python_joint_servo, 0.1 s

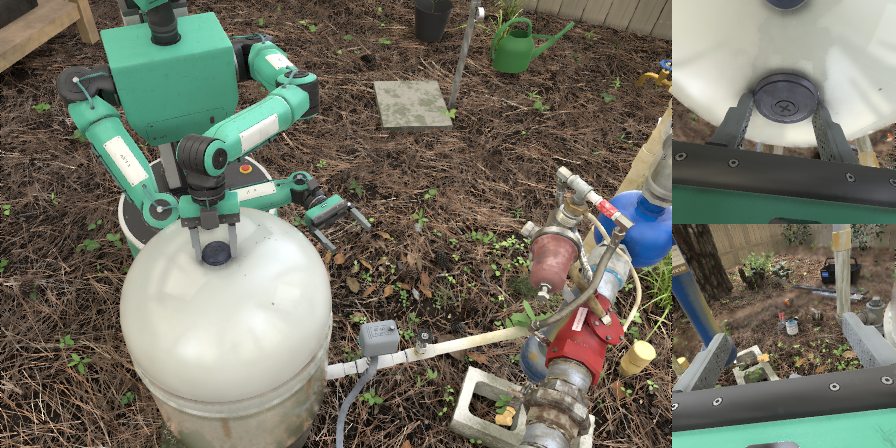R joints 60 -13 -83 73 -26 -68 -95, 666 287 656, 96 28 -7, 28 -96 -1, 110. L joints 108 0 -87 51 -90 88 -142, 753 -64 862, 33 -9 -94, 25 97 -1, 59. Torso joints 285. Camera 1463 -148 1731, -59 29 -75, 40 91 4
right.servo_j([1.053, -0.235, -1.449, 1.274, -0.454, -1.179, -1.665])
right.gripper.move(0.110)
left.servo_j([1.886, -0.002, -1.516, 0.892, -1.567, 1.529, -2.486])
left.gripper.move(0.059)
torso.move(0.285)

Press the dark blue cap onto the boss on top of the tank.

right.servo_j([1.053, -0.235, -1.449, 1.273, -0.454, -1.178, -1.664])
left.servo_j([1.882, -0.002, -1.518, 0.892, -1.568, 1.527, -2.486])
left.gripper.move(0.052)
